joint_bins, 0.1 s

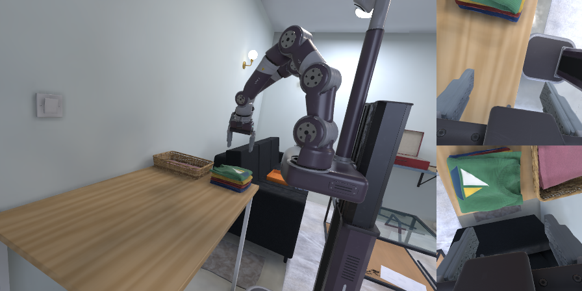R joints 13 1 34 93 3 42 -105, 463 -256 333, 18 -2 -98, 98 0 18, 94. L joints -27 7 24 112 22 33 -81, 361 2 284, 0 -25 -97, -100 1 -1, 94. Torso joints 776. Base. Camera 103 927 463, 36 -91 -19, -91 -39 14

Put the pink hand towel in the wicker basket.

128 129 128 127 128 128 128 255 128 128 128 127 128 128 128 255 128 114 128 128
